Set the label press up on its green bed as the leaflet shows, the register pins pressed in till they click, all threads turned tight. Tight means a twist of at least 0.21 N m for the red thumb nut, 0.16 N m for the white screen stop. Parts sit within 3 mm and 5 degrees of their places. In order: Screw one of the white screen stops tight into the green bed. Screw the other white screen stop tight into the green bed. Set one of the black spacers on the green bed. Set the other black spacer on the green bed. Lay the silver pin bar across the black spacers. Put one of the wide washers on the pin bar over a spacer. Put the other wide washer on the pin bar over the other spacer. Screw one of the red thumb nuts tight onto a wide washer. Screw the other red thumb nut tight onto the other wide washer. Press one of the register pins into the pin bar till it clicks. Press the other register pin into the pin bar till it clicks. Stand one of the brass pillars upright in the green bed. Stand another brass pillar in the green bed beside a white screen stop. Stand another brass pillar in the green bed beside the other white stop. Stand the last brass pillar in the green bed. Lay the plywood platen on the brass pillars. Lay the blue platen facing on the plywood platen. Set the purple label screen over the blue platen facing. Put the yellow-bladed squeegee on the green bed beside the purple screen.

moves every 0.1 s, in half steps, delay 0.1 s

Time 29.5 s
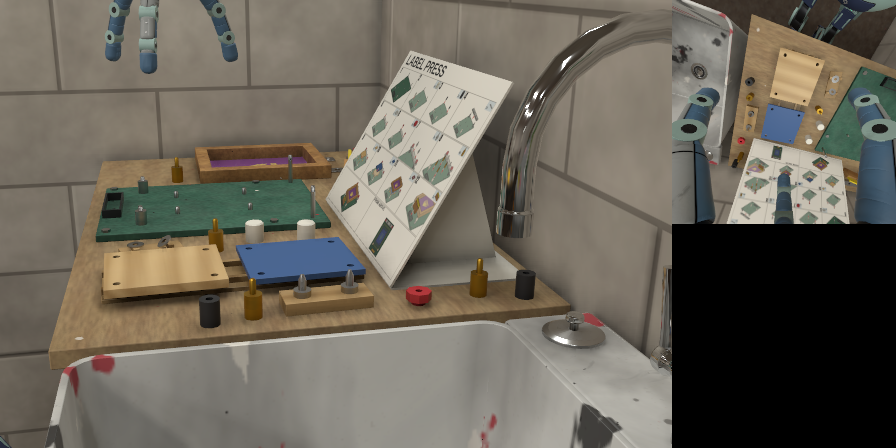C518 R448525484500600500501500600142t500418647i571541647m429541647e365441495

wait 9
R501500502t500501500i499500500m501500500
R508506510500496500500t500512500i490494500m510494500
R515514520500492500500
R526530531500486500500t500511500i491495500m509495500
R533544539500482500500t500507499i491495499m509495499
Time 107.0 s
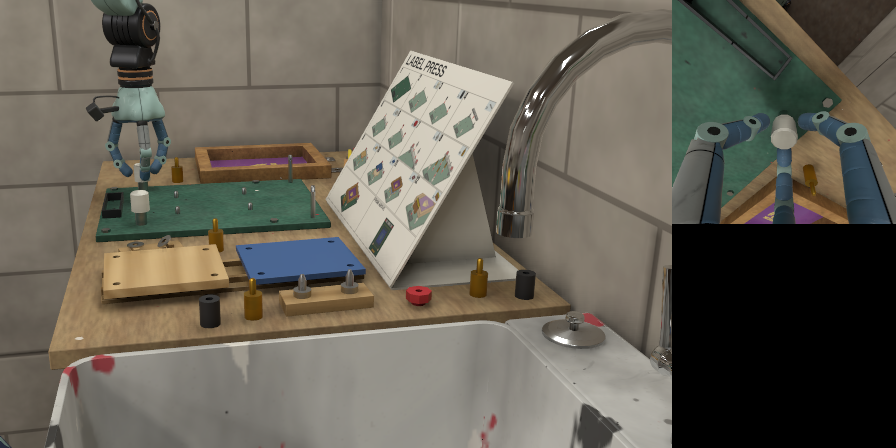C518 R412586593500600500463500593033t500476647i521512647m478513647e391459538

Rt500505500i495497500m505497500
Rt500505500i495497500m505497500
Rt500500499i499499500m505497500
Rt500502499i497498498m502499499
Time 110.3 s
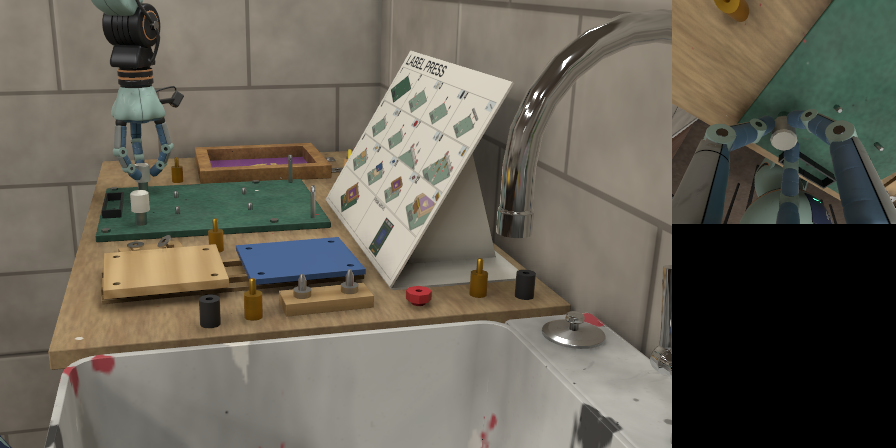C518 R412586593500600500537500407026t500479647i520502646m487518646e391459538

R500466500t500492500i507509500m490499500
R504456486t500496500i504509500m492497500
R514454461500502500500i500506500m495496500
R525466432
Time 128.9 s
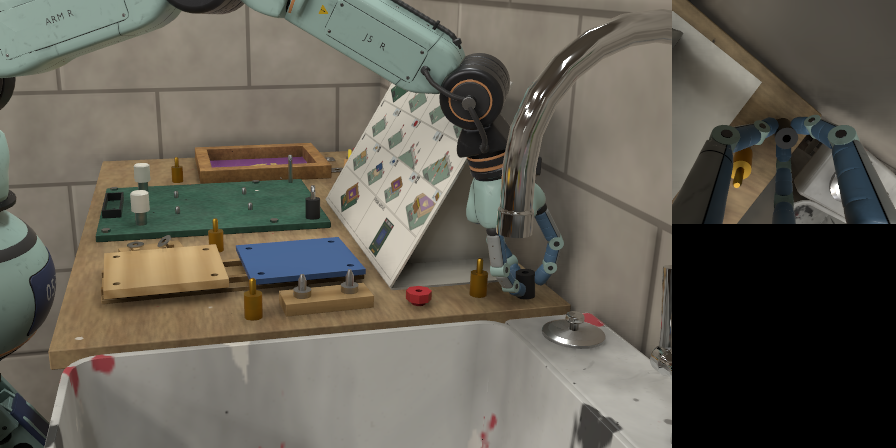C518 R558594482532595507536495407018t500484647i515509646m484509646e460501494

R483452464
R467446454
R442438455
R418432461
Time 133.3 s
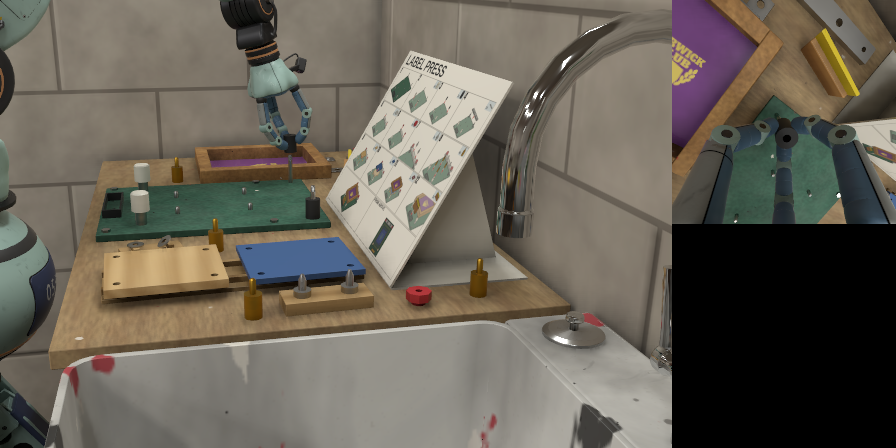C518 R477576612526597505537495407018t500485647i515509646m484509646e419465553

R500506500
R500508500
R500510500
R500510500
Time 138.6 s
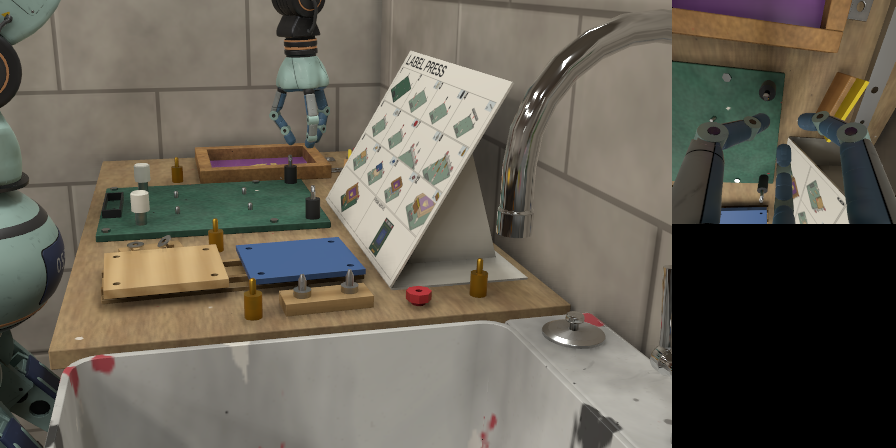C518 R484574609504600501598496479036t500474647i523513646m477513646e422464566

B501537500
B501536500
B501535500
B500534500
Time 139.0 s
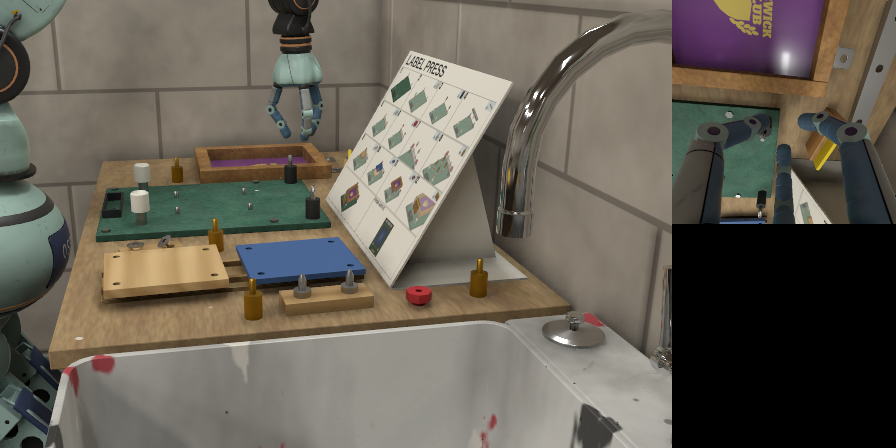C518 R482574625504600501598496479036t500474647i523513646m477513646e419464582

R500500500 B500532500
B500529500
B501525500
B501522500
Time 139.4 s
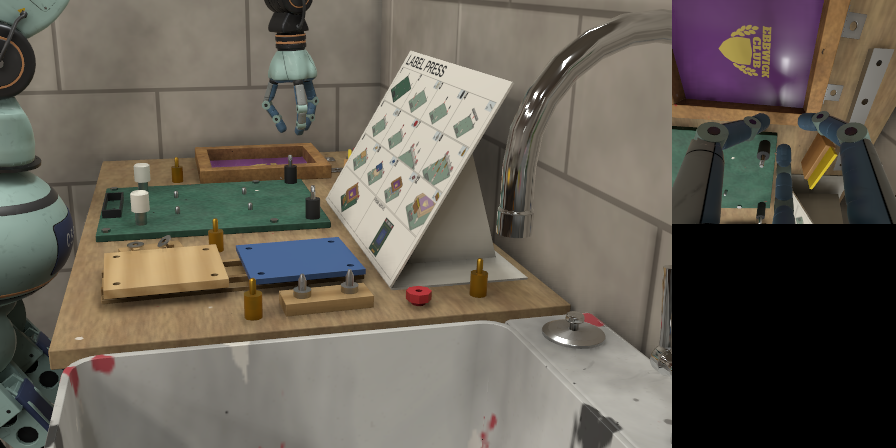C518 R479574640504600501598496479036t500474647i523513646m477513646e416464598

B500518500
B500514500
B500510500
B500506500
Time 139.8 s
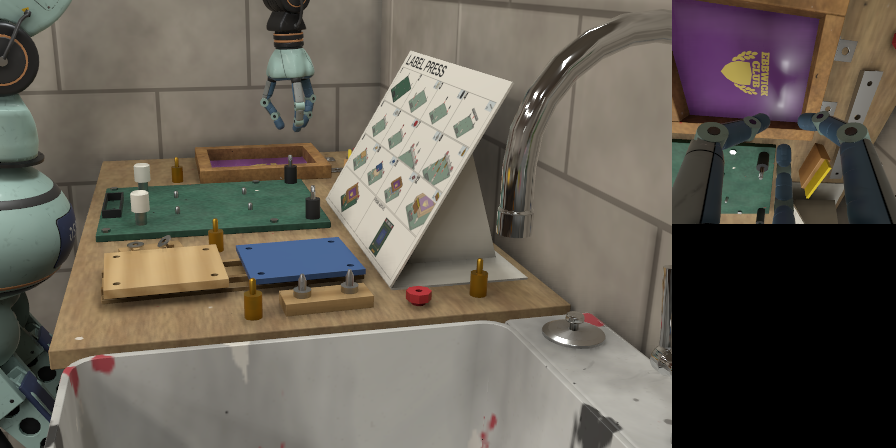C518 R477574646504600501598496479036t500474647i523513646m477513646e415464604

hold
hold
hold
R521502495501494502500t500489500i509506500m491505500
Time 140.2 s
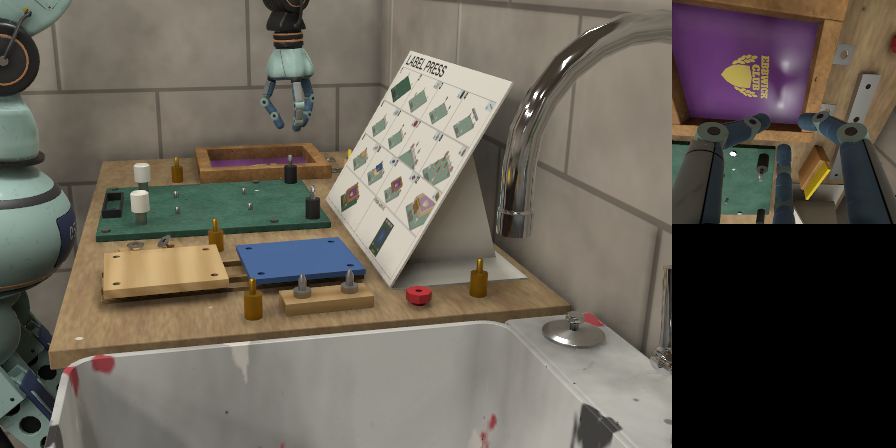C518 R477574646504600501598496479036t500474647i523513646m477513646e415464605

R548506492499484503500
R576520486498476505500
R595534481498470507500i504502500
R605542478498466507500
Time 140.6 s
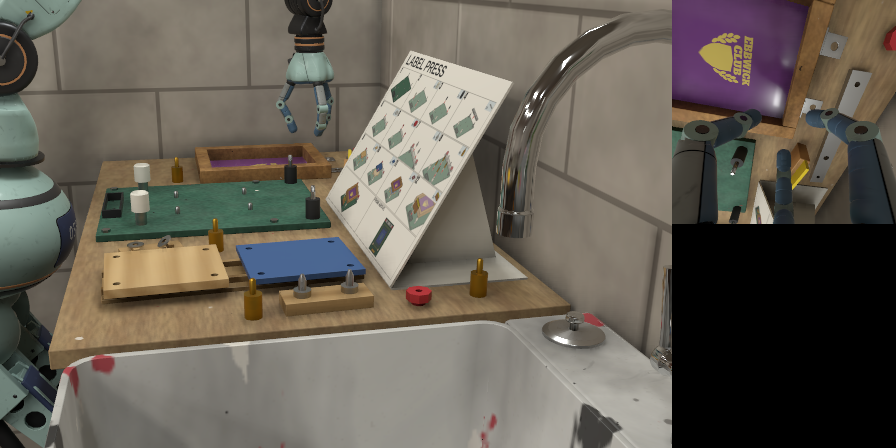C518 R489577644501600500600499492056t500463647i531518647m469518646e421470606

R608544477498466505500
R605544480499466504500
R593542482499470504500
R569538486499478504500
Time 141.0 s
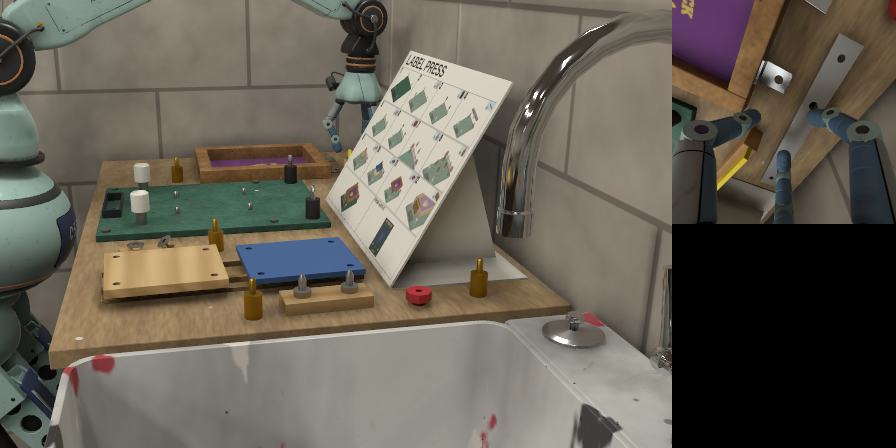C518 R512586640495600499598505518057t500463647i532518647m468518646e438492607

R544530491501486502500
R522518496
hold
hold
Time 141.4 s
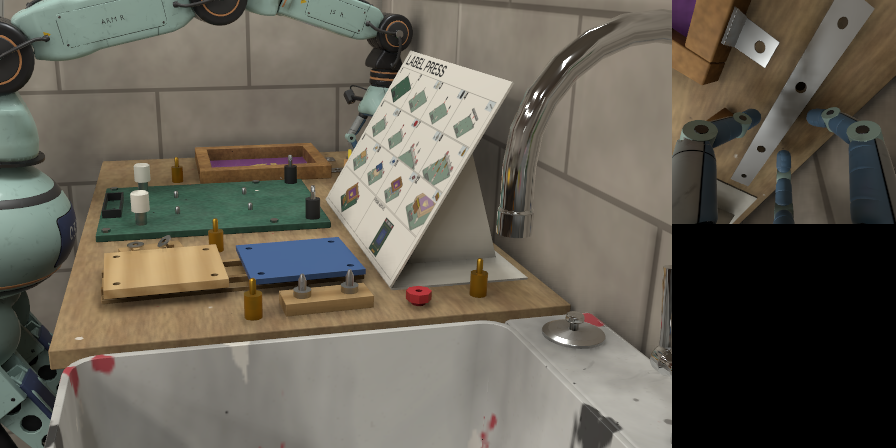C518 R521592638493600499596507527057t500463647i532518647m468518646e446511607

hold
R500514500
R499528498499498498500
R499530498
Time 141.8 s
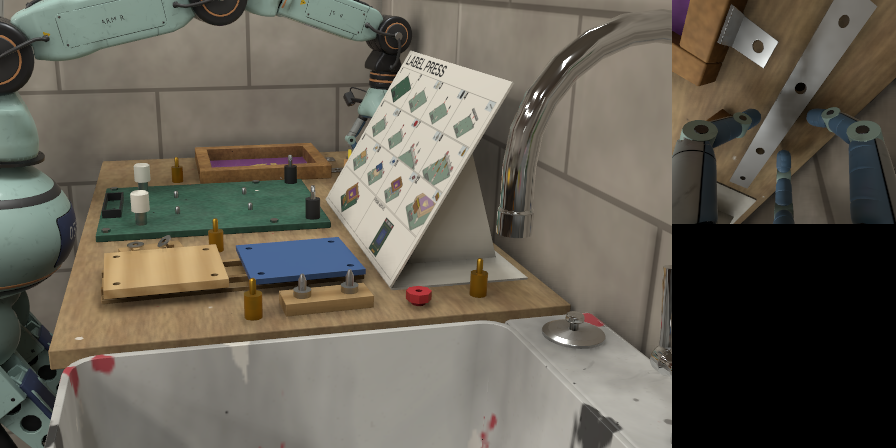C518 R520595638494600498596506527057t500463647i532518647m468518646e446512608

R500520500
R500510500
hold
Ri501501501m500501501
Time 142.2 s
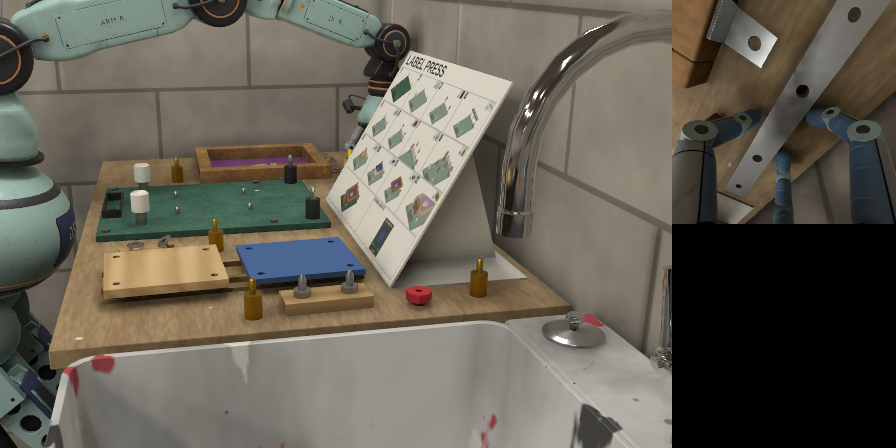C518 R521596638495600499596505528057t500463647i532518646m468518646e446512608

hold
Rt500506500i496498501m505499501
Rt500501500i499500500m502500500
Rt500507498i491496498m509496498
Rt500512496i483491494m517491494
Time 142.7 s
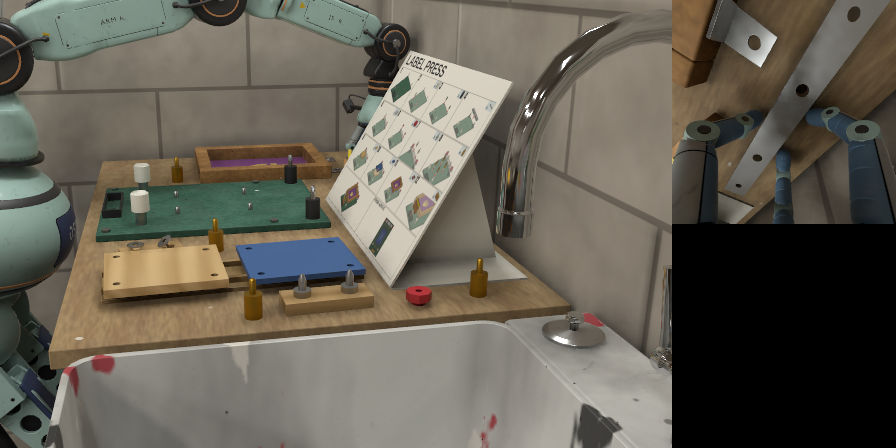C518 R521596638495600499596505528054t500466647i531517646m469517647e446512608

Rt500516495i478488492m521488492
Ri484491494m516491494
R500504500t500515495i490490496m510491496
Rt500517495i495490498m506490498
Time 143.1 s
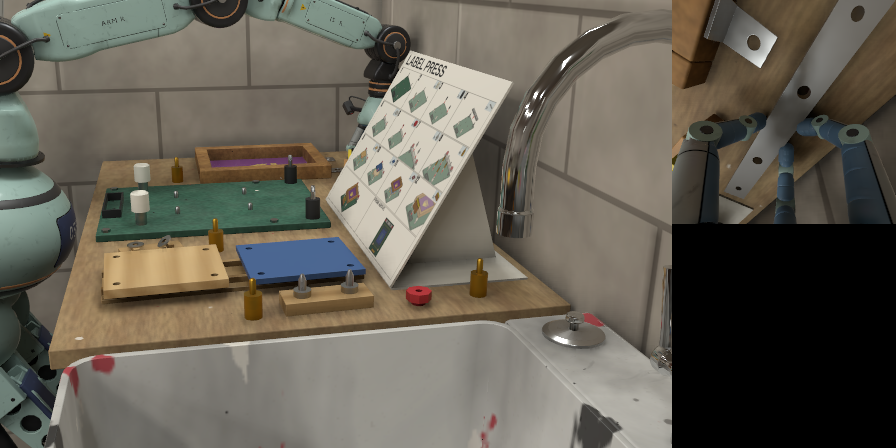C518 R521597638495600498596506528031t500471645i516514642m484513642e446513608

Ri497489498m503489498
Rt500516495i497488497
Rt500515495m503488497
R500502500
R500488500i498487496m502487496
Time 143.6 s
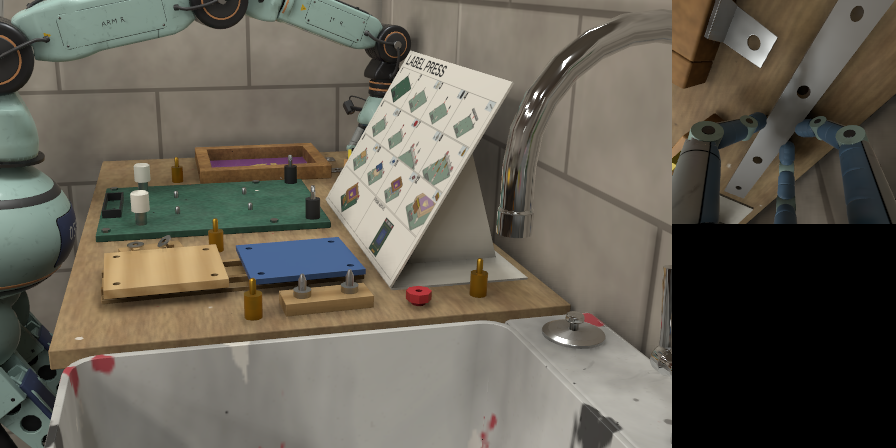C518 R521597638494600498596506528031t500470646i516513643m485513644e446513608

R497470499
R497450499t500517494i499487497m501487497
R493440498t500517494i491492495m508492495
R487434498
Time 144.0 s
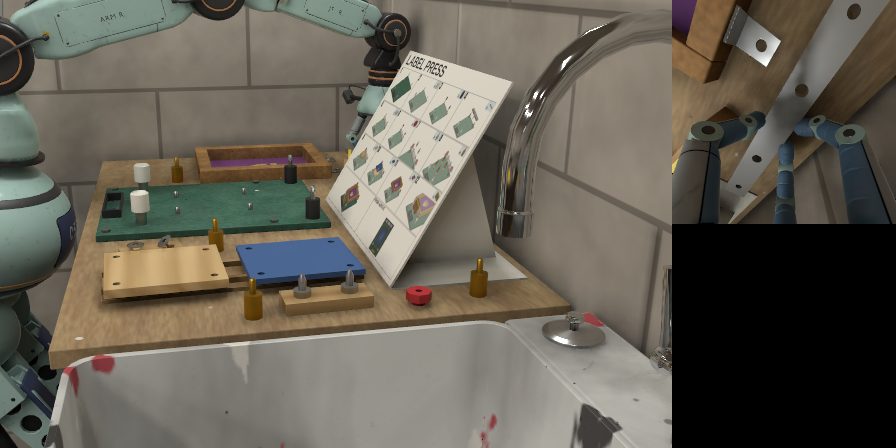C518 R520590638495600498596506528031t500469647i516512643m485512643e445509607

R477434495
R459442491
R441452489
R423468485
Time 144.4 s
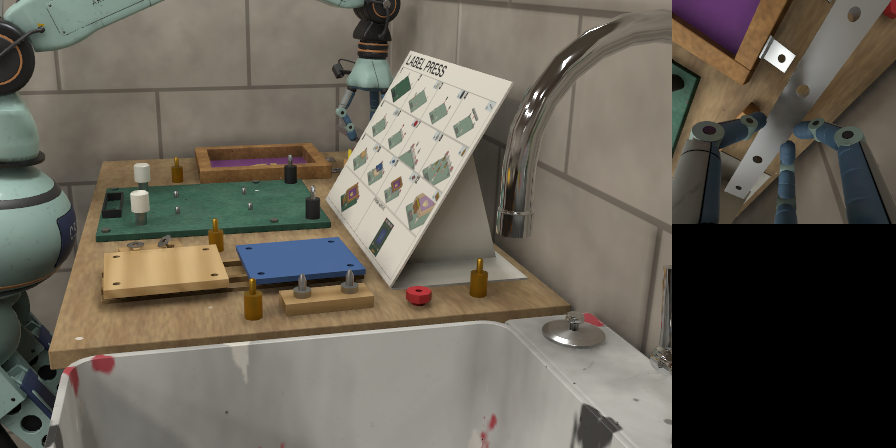C518 R511576636495600498596505528028t500470646i513513642m487513643e437489605

R411486482501502502500
R404494481
R404496481
R404498479499500503500
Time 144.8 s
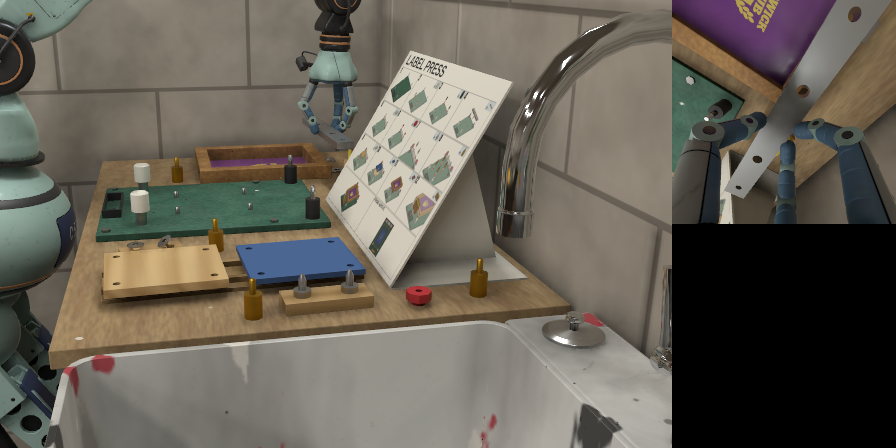C518 R494574632495600499596505527028t500470646i513513642m487513643e428475602

R404498479
R406498480
R405498478
R407500471
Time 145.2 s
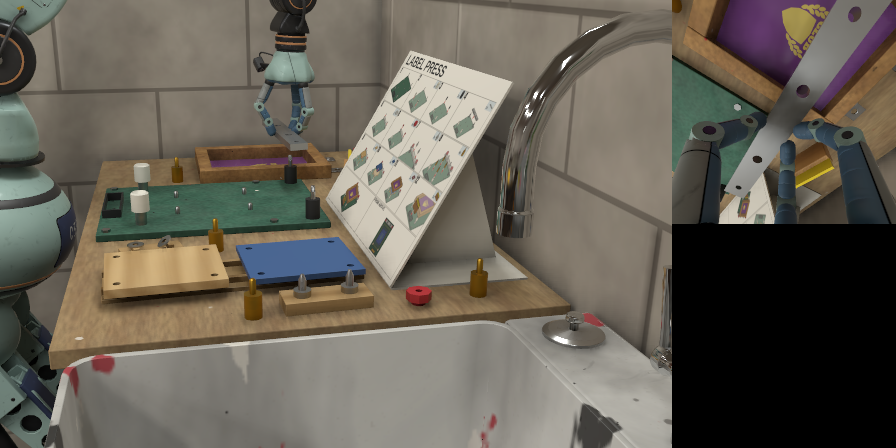C518 R470574627495600499596505527028t500470646i513513642m487513643e412459597

R416498460499502503500
R431498442
R449500422499502503500
R477500411
